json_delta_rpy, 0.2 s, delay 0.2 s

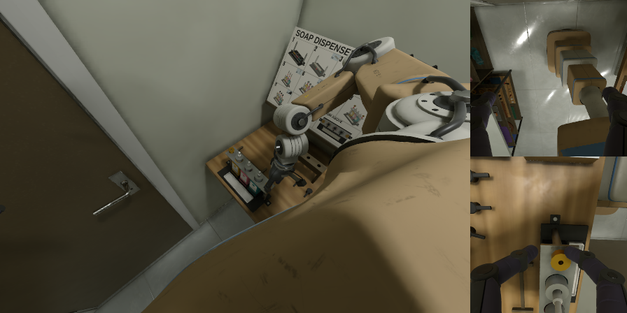R 189 -343 996, -1 1 -100, 0 100 1, 31, tips 0 -21 145, 0 27 148. L 331 229 1364, -18 0 -98, 0 -100 0, 126, tips 0 75 146, 0 -74 147. Base. Head -40 55. Camera 68 -49 1585, 44 -37 -82, -64 -77 0

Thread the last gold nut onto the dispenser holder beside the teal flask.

{"right": {"position": {"x": 11.8, "y": 2.2, "z": 0.2}, "rotation": {"roll": -0.1, "pitch": 0.1, "yaw": 0.0}, "grip": 0.19, "index": {"index_x": 0.0, "index_y": -3.6, "index_z": -1.5}}, "left": {"position": {"x": 2.7, "y": 0.1, "z": -0.6}}}
